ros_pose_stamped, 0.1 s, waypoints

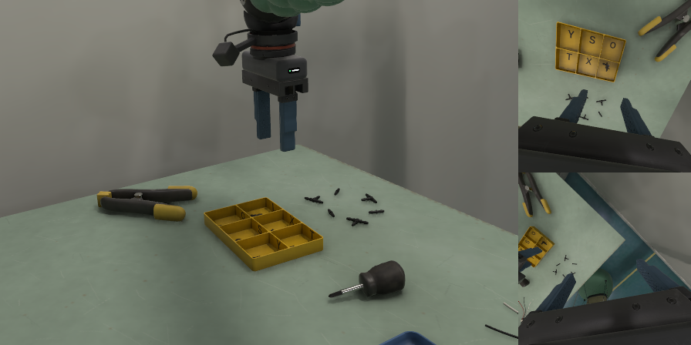R 734 -315 273, 0 0 -100, 0 -100 0, 110. L 765 -73 126, 0 0 -100, 52 -86 0, 60. Camera 737 729 382, 6 -93 -36, -100 -5 -4
right_pose: {position: {x: 0.7339, y: -0.3151, z: 0.2735}, orientation: {x: -1.000, y: 0.001, z: 0.001, w: 0.000}}
right_gripper: {position: 0.1100}
left_pose: {position: {x: 0.7649, y: -0.0727, z: 0.1259}, orientation: {x: -0.963, y: -0.269, z: 0.000, w: 0.001}}
left_gripper: {position: 0.0604}

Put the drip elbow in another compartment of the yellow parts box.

right_pose: {position: {x: 0.7342, y: -0.3156, z: 0.2729}, orientation: {x: -1.000, y: 0.000, z: 0.001, w: 0.000}}
left_pose: {position: {x: 0.7640, y: -0.0727, z: 0.1260}, orientation: {x: -0.965, y: -0.264, z: -0.002, w: 0.001}}
